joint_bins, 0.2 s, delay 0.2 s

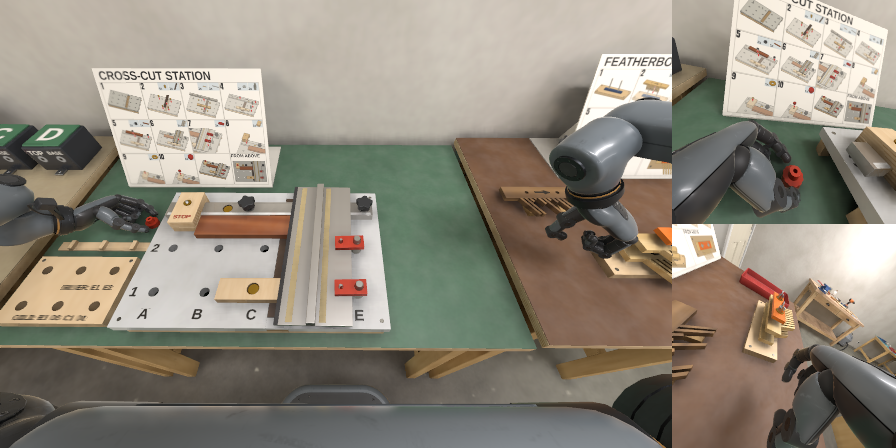R joints 109 102 -125 109 -103 95 -44, 401 -467 118, -1 -1 -100, -40 -92 1, 22, tips 17 20 108, 26 73 109, 6 44 75, -13 40 67. L joints 26 85 -48 66 155 -50 -20, 535 493 14, 1 -75 -67, -98 -12 13, 20, tips 17 -22 124, 26 -72 125, 6 -44 75, -13 -40 67. Torso joints 621. Base. Head 0 53. Camera 124 0 548, 60 0 -80, 0 -100 0

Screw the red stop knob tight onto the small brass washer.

128 129 128 128 128 128 128 59 128 128 128 128 128 128 128 128 128 128 128 128 128 129 128 129 128 128 128 0 129 125 126 128 131 126 128 128 126 128 128 126 128 128 128 128 128 128
